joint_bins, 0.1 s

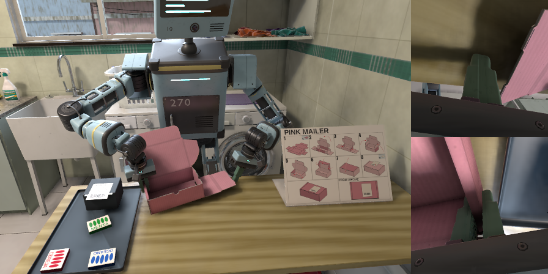R joints 87 47 -92 109 80 -79 46, 395 -205 822, -16 7 -98, 27 -96 -11, 9. L joints 23 40 -27 126 53 -87 60, 331 178 803, 5 -40 -91, 26 -88 40, 0. Torso joints 460. Base. Camera 1301 -11 1440, -91 6 -40, 7 100 -2

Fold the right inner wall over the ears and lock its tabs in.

128 128 128 128 128 128 128 12 132 124 125 128 126 125 131 3 128 128 128 128
